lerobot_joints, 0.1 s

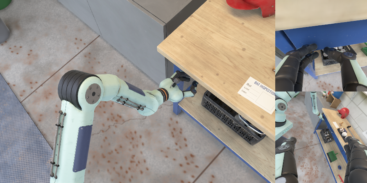R joints -2 10 8 88 7 93 -54, 543 -13 478, -3 81 -58, 88 30 37, 152, tips 0 -92 177, 15 90 178, -15 90 178. L joints 73 31 17 113 148 46 -116, 516 819 24, 70 54 -47, 61 -79 0, 16, tips 0 19 177, 15 -21 178, -15 -18 178. Torso joints 395. Camera 406 309 1078, -12 40 -91, 99 1 -12
{"right_j1.pos": -1.8, "right_j2.pos": 10.0, "right_j3.pos": 8.2, "right_j4.pos": 88.3, "right_j5.pos": 7.3, "right_j6.pos": 93.4, "right_j7.pos": -54.1, "right_grip.pos": 100, "right_thumb_x.pos": 0.0, "right_thumb_y.pos": -91.9, "right_thumb_z.pos": 176.7, "right_index_x.pos": 15.2, "right_index_y.pos": 90.2, "right_index_z.pos": 178.2, "right_middle_x.pos": -15.2, "right_middle_y.pos": 90.2, "right_middle_z.pos": 178.2, "left_j1.pos": 73.5, "left_j2.pos": 31.5, "left_j3.pos": 17.3, "left_j4.pos": 113.0, "left_j5.pos": 148.1, "left_j6.pos": 46.3, "left_j7.pos": -116.0, "left_grip.pos": 11, "left_thumb_x.pos": 0.0, "left_thumb_y.pos": 19.2, "left_thumb_z.pos": 176.7, "left_index_x.pos": 15.2, "left_index_y.pos": -21.2, "left_index_z.pos": 178.4, "left_middle_x.pos": -15.2, "left_middle_y.pos": -18.4, "left_middle_z.pos": 178.0, "t1.pos": 394.7}

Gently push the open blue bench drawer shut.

{"right_j1.pos": -1.7, "right_j2.pos": 10.1, "right_j3.pos": 8.2, "right_j4.pos": 88.2, "right_j5.pos": 7.4, "right_j6.pos": 93.6, "right_j7.pos": -54.3, "right_grip.pos": 100, "right_thumb_x.pos": 0.0, "right_thumb_y.pos": -91.7, "right_thumb_z.pos": 176.7, "right_index_x.pos": 15.2, "right_index_y.pos": 90.1, "right_index_z.pos": 178.2, "right_middle_x.pos": -15.2, "right_middle_y.pos": 90.1, "right_middle_z.pos": 178.2, "left_j1.pos": 72.9, "left_j2.pos": 32.1, "left_j3.pos": 17.4, "left_j4.pos": 111.4, "left_j5.pos": 148.1, "left_j6.pos": 45.3, "left_j7.pos": -115.5, "left_grip.pos": 13, "left_thumb_x.pos": 0.0, "left_thumb_y.pos": 19.3, "left_thumb_z.pos": 176.7, "left_index_x.pos": 15.2, "left_index_y.pos": -28.2, "left_index_z.pos": 181.4, "left_middle_x.pos": -15.2, "left_middle_y.pos": -18.3, "left_middle_z.pos": 178.0, "t1.pos": 395.1}
